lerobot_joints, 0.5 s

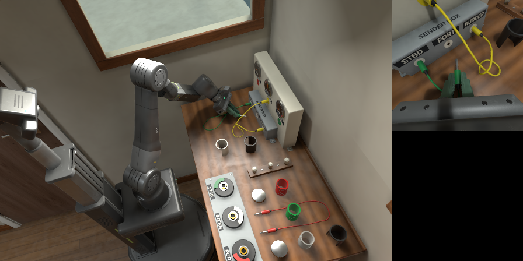R joints -45 39 97 -57 52 -60, 550 231 916, 54 -39 -74, -58 -81 0, 12. Torso joints 396. Camera 296 -598 1940, 3 62 -79, 96 -25 -16
{"j1.pos": -44.9, "j2.pos": 39.1, "j3.pos": 97.2, "j4.pos": -56.6, "j5.pos": 52.1, "j6.pos": -59.8, "grip.pos": 11, "t1.pos": 395.5}

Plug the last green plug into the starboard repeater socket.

{"j1.pos": -43.5, "j2.pos": 28.2, "j3.pos": 90.4, "j4.pos": -48.5, "j5.pos": 58.0, "j6.pos": -85.2, "grip.pos": 0, "t1.pos": 395.5}
